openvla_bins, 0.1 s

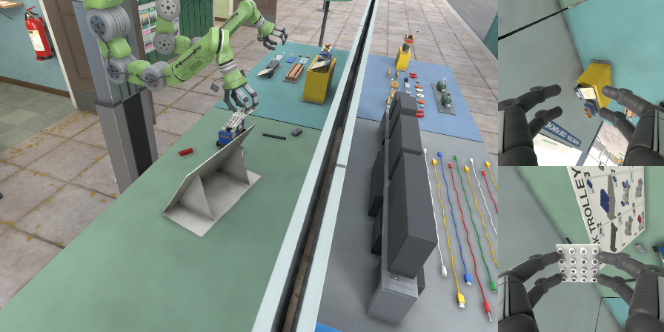R -17 -205 1132, 35 83 44, -59 -17 79, 52, tips 18 -37 137, 18 32 133, -18 32 133, -18 -37 136. L 167 -653 1650, 70 47 54, -63 5 77, 56, tips 19 36 137, 18 -36 137, -18 -36 137, -18 36 137. Base. Camera 880, 5 -79 -61

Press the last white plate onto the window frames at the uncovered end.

128 128 128 128 128 128 76 128 128 128 128 128 128 128 128 128 128 128 128 128 128 128 128 128 128 114 128 128 128 128 128 128 128 128 128 128 128 128 126 135 128
